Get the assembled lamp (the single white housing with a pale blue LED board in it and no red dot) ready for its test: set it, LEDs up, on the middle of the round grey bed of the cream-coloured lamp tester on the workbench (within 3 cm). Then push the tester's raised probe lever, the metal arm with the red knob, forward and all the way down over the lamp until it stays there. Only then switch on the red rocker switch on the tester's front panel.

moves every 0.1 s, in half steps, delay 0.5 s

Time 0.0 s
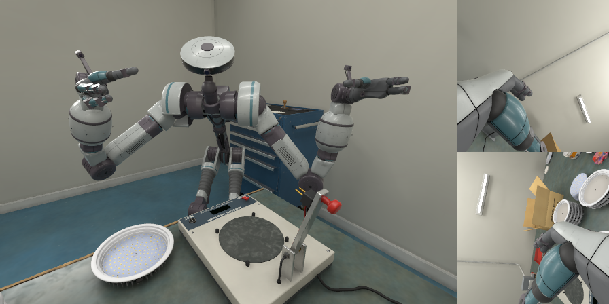C519 R426500401595483472481538410119t521486652i530630654m506630655e343598488 L612505419439489422421500562119t521513652i530370654m506370654e605624494

hold
R500506500498498505500t500503501i500497501m500496500 L497502493500502496500t500497501i500503501m500504500
R497516499494498511500t500507501i500493501m500493500 L490504483499506487500t500493501i500507501m500507500
R497528497490496522500t500510501i500490501m500490500 L480508472500512480500t500490501i500510501m500510500
R497536497487494528500t500511500i500490500m500490500 L473510462499516474500t500489500i500510500m500510500
R495540498485492534500t500510500i500491500m500489500 L470510454499518470500t500490500i500509500m500511500
R497542497485492534500t500510500i500490500m500489500 L467510453498518468500t500490500i500510500m500511500
R496542495486492535500t500510500i500490500m500489500 L467510453498518468500t500490500i500510500m500511500
R497542497484492536500t500511500i500490500m500489500 L467510453498518468500t500489500i500510500m500511500
R495542498484492536500t500511500i500490500m500489500 L469512453500518467500t500489500i500510500m500511500
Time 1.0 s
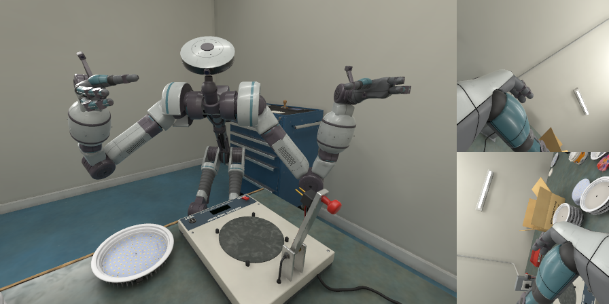C519 R426506401597495476478530407101t522497653i530618655m506620654e340597491 L608507414432498427427510568102t522503653i530382655m506380654e606623494

R497544499486492535500t500511500i500489500m500489500 L467512453500518467500t500490500i500511500m500511500e526470486
R499544498485492534500t500510500i500489500m500489500 L466510454498518468500t500490500i500511500m500511500
R497542497483492534500t500509500i500489500m500489500e492494510 L465510452498518468500t500491500i500511500m500511500
R497542499484492536500t500509500i500489500m500490500 L466510452498518468500t500491500i500506500m500505500
R500542500484492536500t500509500i500494500m500495500 L466510452498518468500t500502500i500502500m500501500
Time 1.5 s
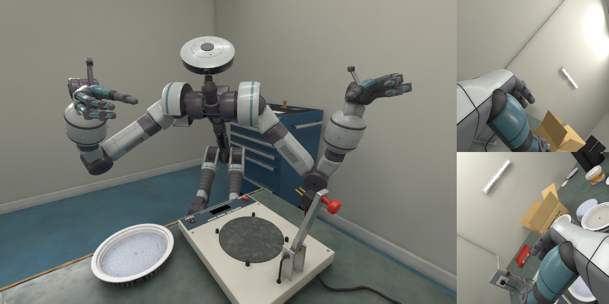C519 R425517400596520481479511403072t521512653i530604655m506604655e336594495 L599510403423517438444528578072t522488653i530396655m506396654e611619493

R500542500485492534500t500504500i500498500m500499500 L466510454498516468500t500498499i500504499m500502499
R499544498485492534500i500496499m500498499 L464510455498516468500t500499500i500502500m500502500
R499544498484494536500i500497500m500498500 L463510453498518468500t500496500
R500544500484492536500t500503500i500498500m500497500 L463510453500518467500t500498500i500501500
R500544500485492534500t500504499i500498499m500499500 L465510452498518468500t500494499i500504499m500502499
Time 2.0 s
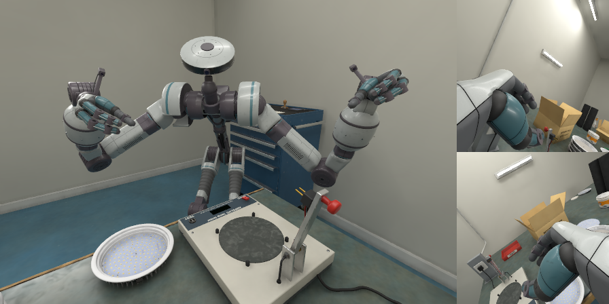C519 R424531400585550483487489402037t521528653i530586655m506586655e332591499 L589514390423542452471544585044t522474653i530411655m506410655e621607488

R502548499485492534500t500501500i500500499m500499500 L464510455498516468500t500501500i500500499m499500500
R504550498483492534500t500501500i500501500 L468508460498514472500t500500501i500499500m500500501
R503552497483492534500 L475506470499512478500t500501501m500499501
R503556497483494534500 L484504481499508487500
R506560493481494535500
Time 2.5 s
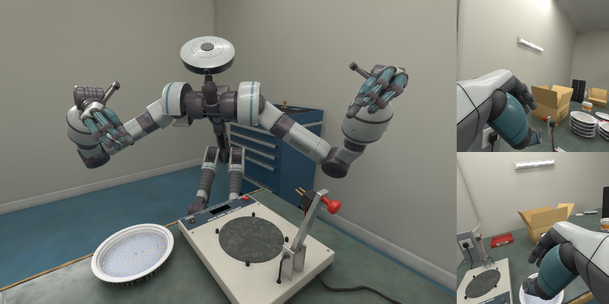C519 R423543399567571480500472404031t522532653i530582654m506584654e329588503 L580518378432564465500549587038t522472653i530414654m506413654e630591483

R509568491480494533500e506518513
R509576487479494532500e510526517
R509584482480494529500e514532520
R511586477481494524500e516538521 L500500500
R514586474482496519500
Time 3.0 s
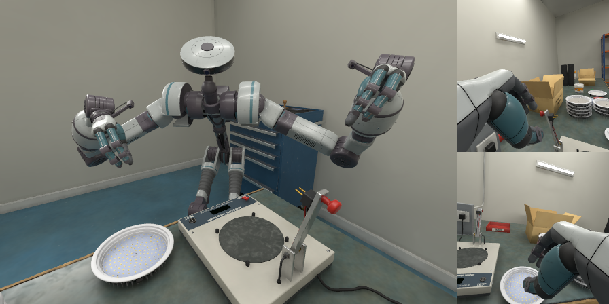C519 R423558398543585470517460410030t522532653i530583654m506583654e328588506 L575520371441575470517548586039t522472654i530413654m506412655e635580480

R515584471484498512500
R513572472485498505500
R511556477489500501500
R507532486
R504514494
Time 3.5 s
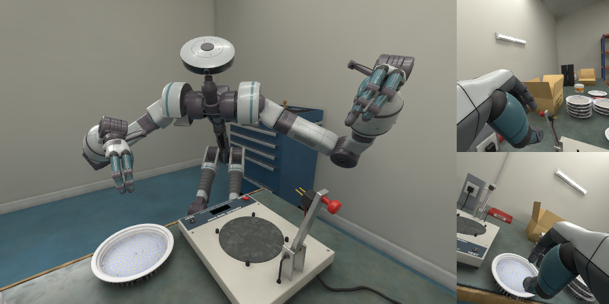C519 R424578393525587458531452418030t522533653i530583654m506583654e331594510 L575520371440574470516548586039t522472654i530413654m506412655e635580480

hold
R500500500
hold
R499508498
R500520496498500501500
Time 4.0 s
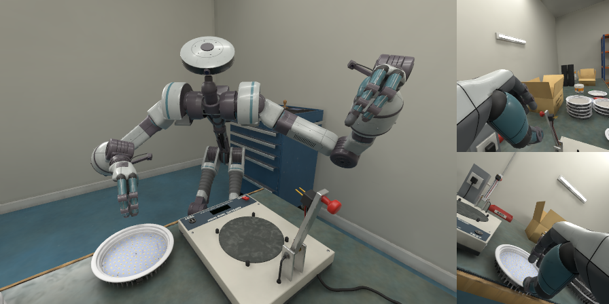C519 R427592386522584451534446423030t522533653i530583654m506583654e337604514 L575520371440574470516548586039t522472654i530413654m506412655e635580480

R503534492
R504542489
R501542488t500503500i500497500m500496500
R500538491t500505500i500496500m500495500
R501526493i500496500m500495500
R502516495t500499500i500495500m500495500
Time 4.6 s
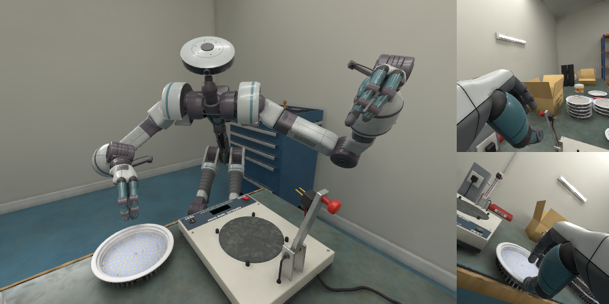C519 R427596385522584450534445423030t522533653i530583654m506583654e338606515 L575520371440574470516548586039t522472654i530413654m506412655e635580480

R504510494i500495500m500495500
R504508494i500495500m500495500
R502508495i500495500m499500500
R501508497i500495500m500501500
R501508497i500495500
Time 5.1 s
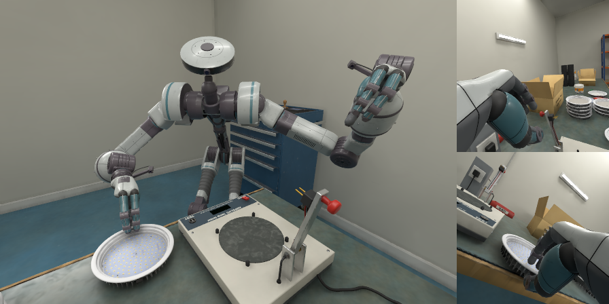C519 R428604383522584450534445423023t522536653i530579654m506578654e339609516 L575520372440574470516548586039t522472654i530413654m506412655e635580480

R503506497t500507499i500496499m500496499e507508501
R501504497t501517496i500491496m500493498e507506501
Rt502526492i500486493m500491496e503504501 Le496504495
Ri500486494m501492497
Rt502522493i499485494m501491497
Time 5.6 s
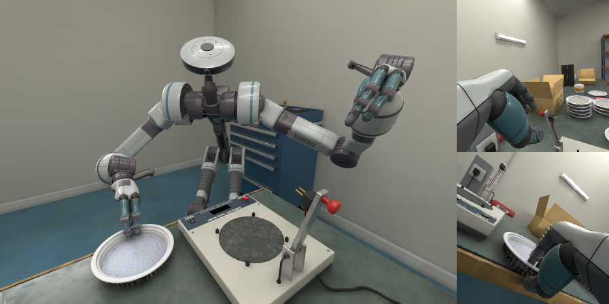C519 R428606382522584450534445423020t521534653i530572655m506576655e341610516 L575520371440574470516548586039t522472654i530413654m506412655e635580480

Rt502521493
R502500499502498499500
hold
hold
R500498500 L499500498
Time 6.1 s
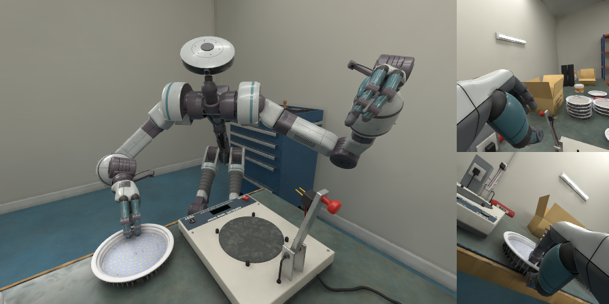C519 R428607382522583449534445424008t522542652i530569653m506572654e342611516 L575520371440574470516548586039t522472654i530413654m506412655e634581479

R500480500 L493502490499502494500
R499458498 L484502479500506487500
R499428498 L471504467499512478500
R500406500 L464504460499516474500
R501406502t502519494i500484494m500491496 L465504459499516474500e521412479
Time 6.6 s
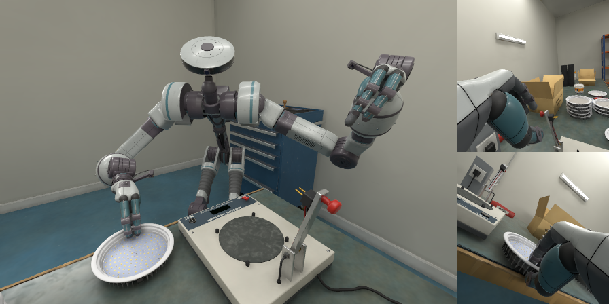C519 R429606382522583449534444424008t522542652i529569653m506571654e341611516 L575520371440574470516548586039t522472654i530413654m506412655e634581479

R504414500 L471504465498512477500e511426477
R512420501e500480458 L474506468498512477500e493458461
R531428501497494499500e510486449 L471508465498512477500e468496431
R551440501497490499500e519492441 L467510458498514477500e449514414
R572454499497486499500e531498435 L463510453499516474500e446506413
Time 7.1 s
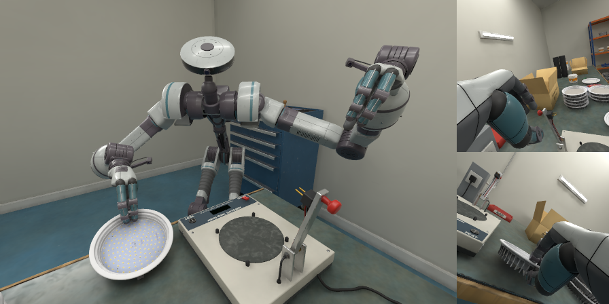C519 R429589381522584450534446423004t522545651i529568654m506570654e338604507 L568522363452585476534543583039t522471654i530413654m506412655e639564474

R593472501497482499500 L460510452497516470500
R607488503497480497500 L456510452497518466500
R611494501498480496500 L453514451497518466500
R610498500499480498500e538486434 L451516448498518468500
R611498501497480499500e534480436 L453520447498518468500
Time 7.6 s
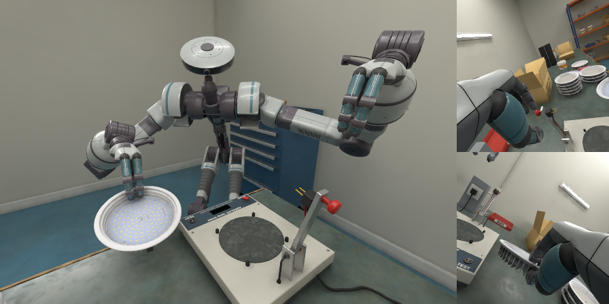C519 R439572382525584452539446426004t522545651i530568654m506570654e342600493 L561525353469593480553534577039t522471654i530413654m506412655e631560457

R609498502497480499500e549494440 L453520447496518469500
R610502504498480496500e550490441 L454524449496516469500
R606510501498484496500e541482446 L461524454496514473500
R598522501498488496500e549500458 L469522466498510481500
R582526501 L482514480498506490500
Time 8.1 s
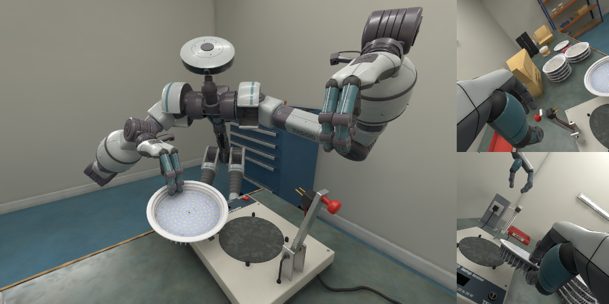C519 R465571382532584456550446433004t521545651i530568654m506570654e352600478 L551529341492598482572518567039t522471654i530413654m506412655e618556440

R560526505499496498500
R532516503 L500500500499500498500
R512506501
hold
Rt503518494m500490495 L500500500
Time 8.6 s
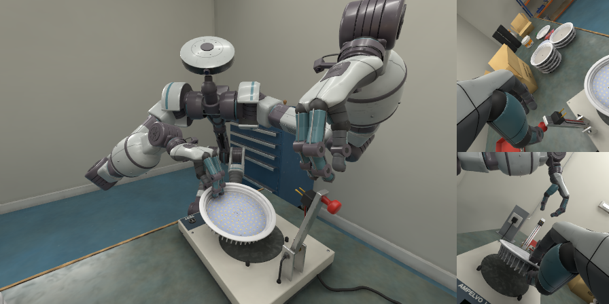C519 R495575382538584461559445440004t521545651i530568654m506571654e367599461 L541535329513597480582500557039t522471654i530413654m506412655e604551426

hold
R500508500 L502510499
R501526497 L505528497
R501542497 L510544493
R503550497 L511550490
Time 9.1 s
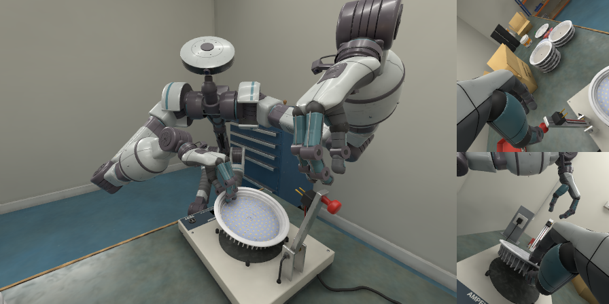C519 R499577382539584462560446441004t521545651i530568654m506570654e370600460 L541535329514597480582500557039t522471654i530413654m506412655e604551426

R501548497 L509548491t500495499i500503500m500505499
R500540500 L506540493t500494499i500504500m500506499
R498536501t501510497i500492497m501495498 L504530494t500494500i500504500m500506500
R498534501t500501499i500501500m500500501 Li500504500m500505500
R500526500t500502499m500501500 Lt500497500i500504500m500505500
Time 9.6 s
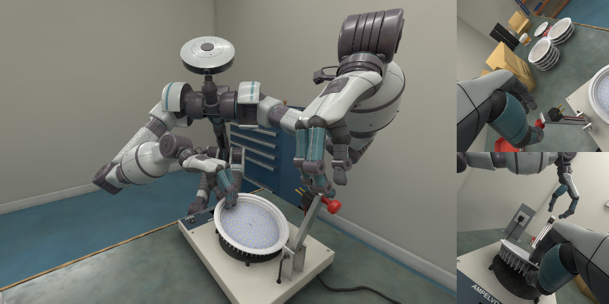C519 R500585382539584461560445441004t522544651i530568654m505570654e370604464 L543543328514597480582500557039t522471654i530413654m506412655e605555428

R500512500t499503499i500502501m500502501 Lt500496500i500504500m500505500
Ri500501500 Lt500496500i500504500m500505500
R501504497t500501500i500501500m500501501 Lt499496500i500504500m500501500
R501500497t500497499i500505499m500505500 Lt499496500i500505500m500500499
R500496500t499491500i500514500m500510500 Lt500501500i500505500
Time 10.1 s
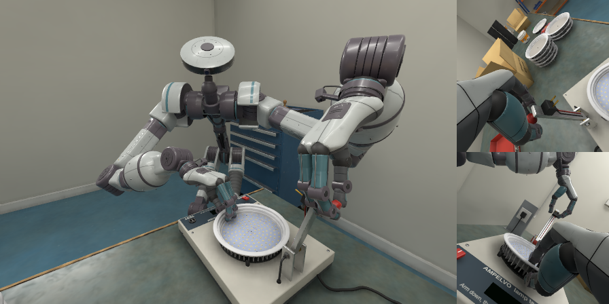C519 R499593382540583460559444442009t522540652i530568654m505570654e369608468 L544549327514597480582500557025t522465653i530419654m506420654e606558429

R497492503t499485501i500515500m500516500 Lt500501500i500505500
R495488504t499484502i500510501m500510501 Lt500496499i500501499m500502500
R494484505t499486501m500504500 Lt500490498i500503499m500503500
R493478508e498496496 Lt501487497i500505498m500504499
R491470509t500496501e497492495
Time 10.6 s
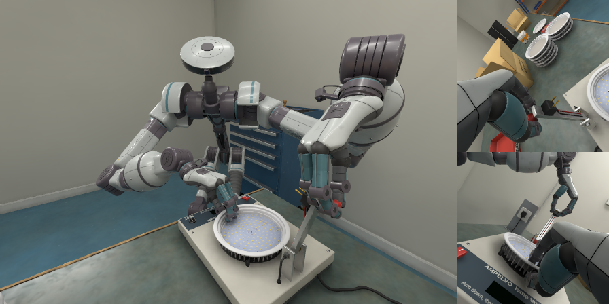C519 R499593382539583461559444441013t522540651i530573654m505574654e369608468 L544549327514597480582500557017t522461654i530425655m506422654e606558429

R491464509t501505501 Li500507498m500504498
R492468506t501508500 Lt500489497
R497484503t501508500
hold
hold
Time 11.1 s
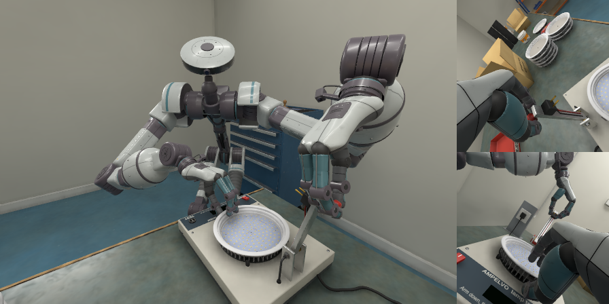C519 R498588384539583461559445441044t521521653i530585655m505586654e368606467 L544549327514597480582500557015t522459653i530426655m505423655e606558429

hold
R491488509502500504500t499503500i500498500m500497501 L490494516498502501500
R482478519504500505500t500504499i500497499m501500500 L478488532497502499500
R472472531508498507500t500501500i500498500m501500500 L463484553497500497500
R465476538511498510500t500501500m500499500 L453486566494500496500
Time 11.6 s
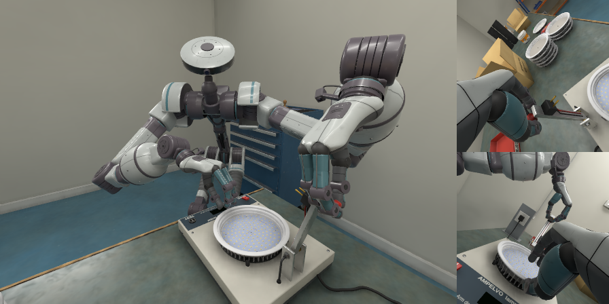C519 R497584385539583461559445441035t522530653i530585655m505586654e367604466 L544549327514597480582500557014t522459653i530427655m505424654e606558429

R462482542513498514500t500499500 L448494573494500496500
R465490543514496516500 L449502575497500497500
R470496536513496514500 L450514572497500497500
R479498525511498510500 L451522571496502495500
R489500514 L452532568496502495500e515514517
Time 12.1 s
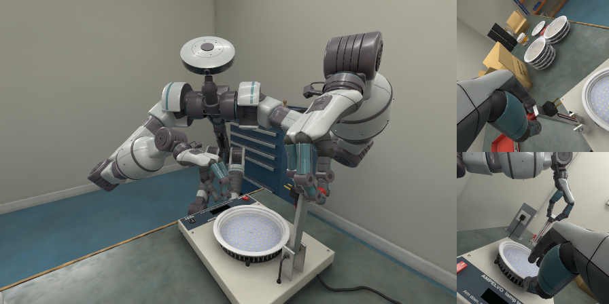C519 R492580389536586465562450440030t522533653i530583654m506585654e364600465 L539546334515596478582500557014t522459653i530427655m505424654e608558431

R498500505 L455542565497500497500
L458552561497500497500
L462560555496500495500
L466564546496502495500
L472566539497502497500
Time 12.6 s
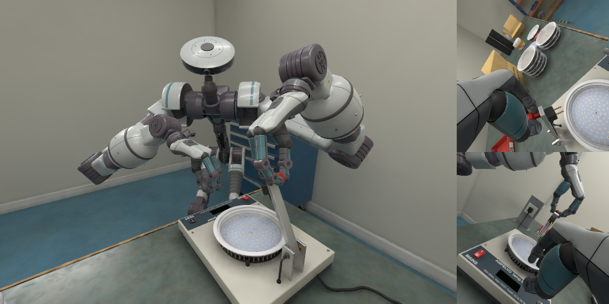C519 R484578399527593475568463436030t522532653i530583655m506583655e356590464 L524550355520594471582500557014t522459653i530426655m505424654e612562436

L480558529497500499500
L485546520497500499500t500492498i499504498m501503499
L491538513497500499500t500498500i500501500m500501500
L492538510t501500500i500499500m500500499
L493536508497500499500t501501500m500500499
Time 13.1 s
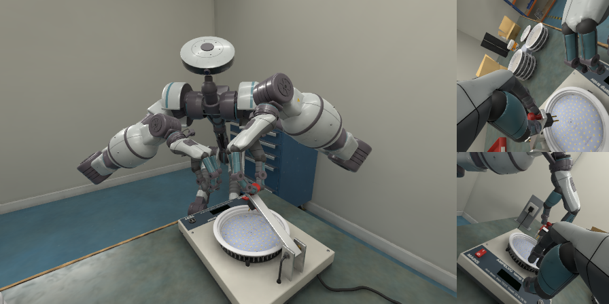C519 R484578399527593475568463436030t522532653i530583655m506583655e356590464 L515566368523591467582500557013t522459653i530427655m505424654e615569441

L494532507i500498500m500499500
L497518503499500498500t500501499i500498500m500499500
Lt500503499i500496500m500497500
L500500500t500507500i500492500m500492500
hold
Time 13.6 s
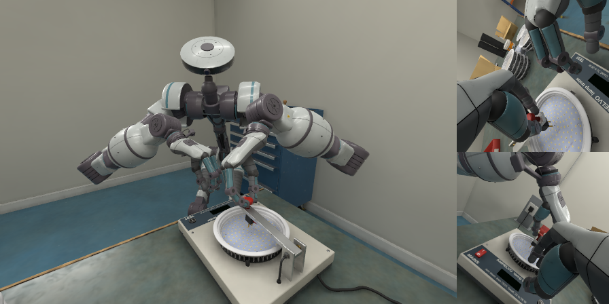C519 R484578399527593475568463436030t522532653i530583655m506583655e356590464 L513576372524590464582501557015t522460654i530427655m505423654e616573444

Lm501496501
L500496500m501501501
L495478509
R503500501 L492454517t500502500i500498500m500501500
R517500503 L499426527t500505500i500494500m500496500
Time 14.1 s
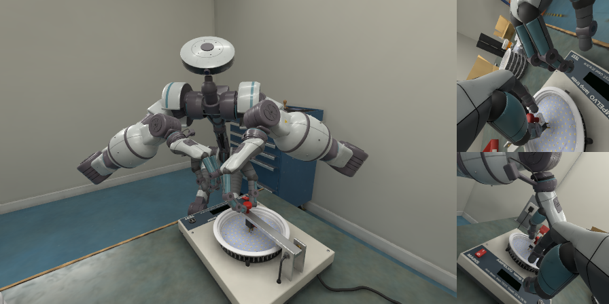C519 R484578399527593475568463436030t522532653i530583655m506583655e356590464 L512579372525590464582500557027t522465653i530420654m505417654e616575446

R537500509 L515408533t500508500i500491500m500492500e506452484
R564500514501500502500 L538404535t500510500i500490500m500490500
R584500519 L560406534t500508500i500493500m500492500
R596502522e586518449 L568412532
R599502523e591520453 L570412532
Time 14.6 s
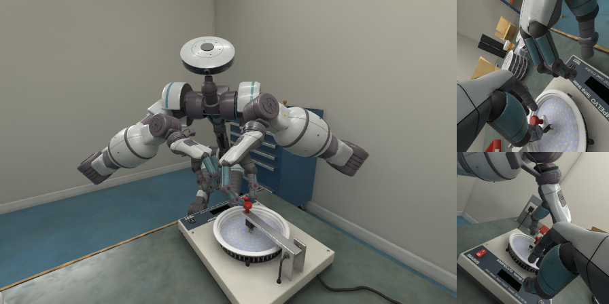C519 R485578399527593475568463436030t522532653i530583655m506583655e356590464 L511573375525590464582500557032t522468653i530416655m506416655e615573444

R589508520e582518462 L567414531
R572514517500500500500e566516476 L564418528
R547528511 L550436523
R527536505 L535454514
R510542502 L517478508
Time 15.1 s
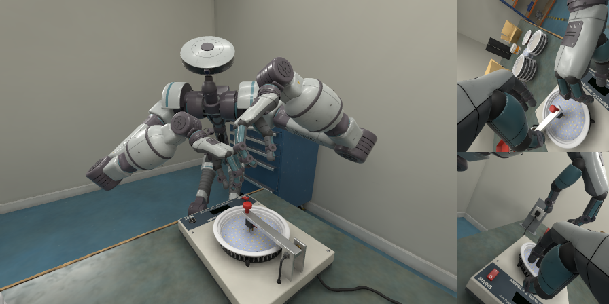C519 R507579404526593476568464436030t522532653i530583655m506583655e376594452 L525546384524590463582501557055t522480653i530405655m506404655e624558447

R503540501
R500534500 L500500500
R500528500
R500520500
R500520500
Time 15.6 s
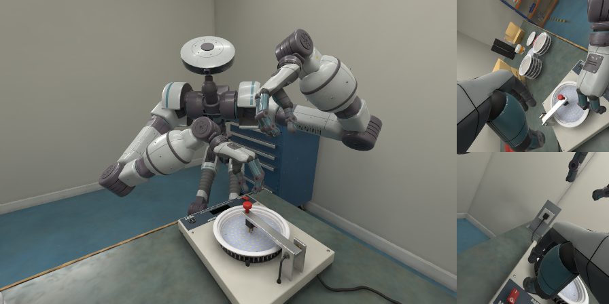C519 R519586407526593476568464436030t522532653i530583655m506583655e386599450 L537531390524590464582501557055t522480653i530405655m506404655e630550452

hold
R501512497t500494502
Rt500492502
Rt500491503
Rt499489503
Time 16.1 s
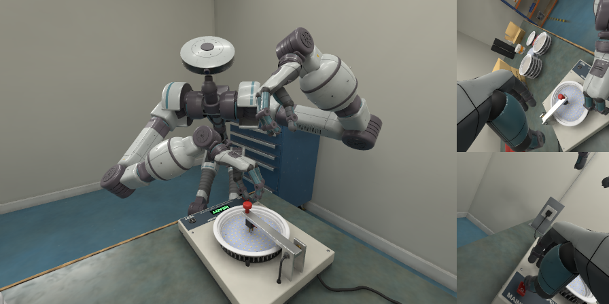C519 R519592407526593475568464436025t521537652i530583655m506583655e385602453 L537531390525590464582500557055t522480653i530405655m506404655e630550452

R499510498t499488503
Rt499486503 L501500497
Rt499485502
Rt499484502 L501502497
Rt499483502 L501502497
Rt499482502
Rt499481503
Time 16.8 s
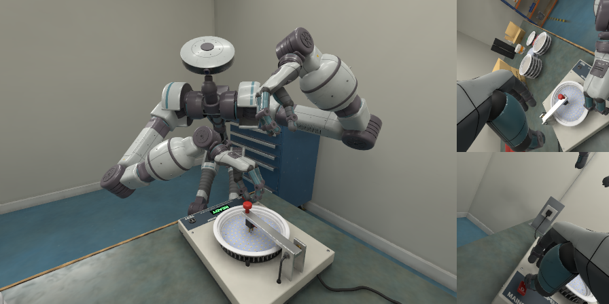C519 R519592407526593476568464436024t522539652i530583655m506583655e385602453 L537531390525590464582500557055t522480653i530405655m506404655e630550452

R497500499t499477502i500503500m500503500
R497478499t499472502i500507500m500506500e505492491
R490452502t499468500i500509500m500509500e502478481
R476432509t500476499i500507500e490466478
R458426515t500500499e473460484
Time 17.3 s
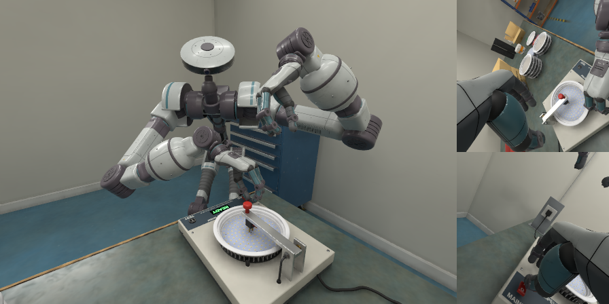C519 R519592407526593475568464436025t522538652i530583655m506583655e385602453 L537531389525590464582500557055t522480653i530405655m506404655e630550452

R441432521t500514500e456460496
R436442523t500516500e449466504
R437448521t500510500e451468508
R448458517t500505500e460474508
R462470513
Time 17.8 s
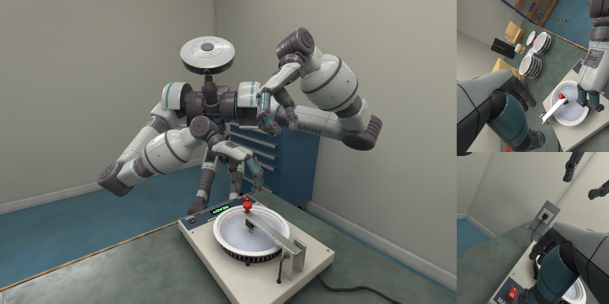C519 R515581408526593475568464436067t521505653i530592655m506592655e384598450 L537531389524590464582500557055t522480653i530405655m506404655e630550452

R477482508
hold
hold
hold
R499500498
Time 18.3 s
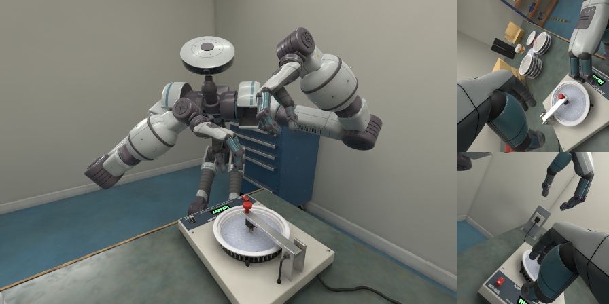C519 R500567413526593475568464436051t521522653i530593655m506593655e373589450 L537531389524590464582501557055t522480653i530405655m506404655e630550452

hold
hold
hold
hold
hold
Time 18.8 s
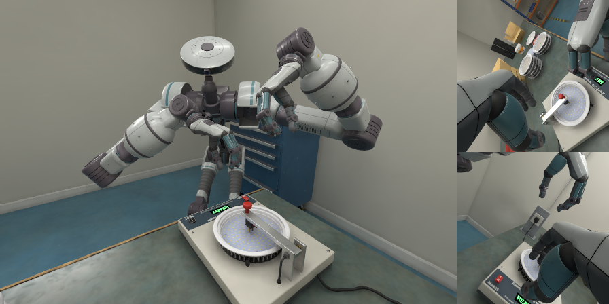C519 R498566414526593475568464436050t521522653i530593655m506593655e370588451 L537531389525590464582500557055t522480653i530405655m506404655e630550452

hold
hold
hold
hold
hold
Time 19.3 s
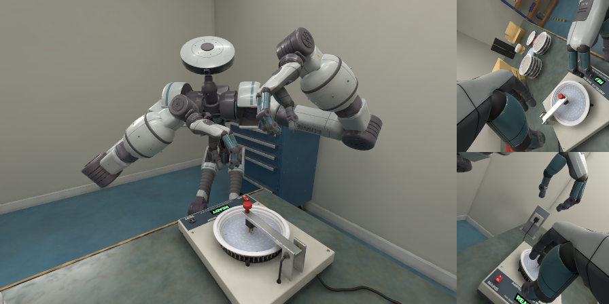C519 R498566414526593475568464436050t521522653i530593655m506593655e370588451 L537531389525590464582500557055t522480653i530405655m506404655e630550452

hold
hold
hold
hold
hold
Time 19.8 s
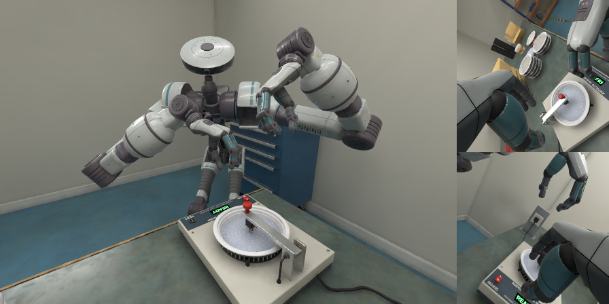C519 R498566414526593475568464436050t521522653i530593655m506593655e370588451 L537531389525590464582500557055t522480653i530405655m506404655e630550452

done
